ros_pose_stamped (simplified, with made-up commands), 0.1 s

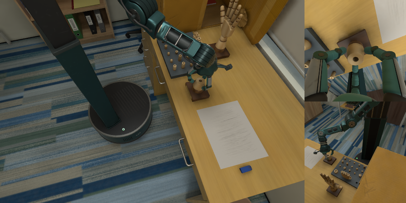R 314 -452 836, 0 0 -100, -97 -23 0, 54, tips 0 -35 152, 30 18 152, -31 18 152. Base. Camera -136 -719 1512, 26 41 -87, 81 -59 -3
pose: {position: {x: 0.3143, y: -0.4525, z: 0.8358}, orientation: {x: 0.783, y: -0.622, z: 0.003, w: 0.001}}
gripper: {position: 0.0542}
thumb: {thumb_x: 0.0000, thumb_y: -0.0350, thumb_z: 0.1522}
index: {index_x: 0.0304, index_y: 0.0175, index_z: 0.1523}
middle: {middle_x: -0.0313, middle_y: 0.0181, middle_z: 0.1525}
base: {forward: 0.0000, left: 0.0000, turn_left: 0.000}

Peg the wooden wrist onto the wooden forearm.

pose: {position: {x: 0.3162, y: -0.4514, z: 0.8579}, orientation: {x: 0.783, y: -0.622, z: 0.002, w: 0.001}}
gripper: {position: 0.0565}
thumb: {thumb_x: 0.0000, thumb_y: -0.0357, thumb_z: 0.1522}
index: {index_x: 0.0313, index_y: 0.0182, index_z: 0.1522}
middle: {middle_x: -0.0323, middle_y: 0.0187, middle_z: 0.1524}
base: {forward: 0.0002, left: 0.0000, turn_left: 0.001}
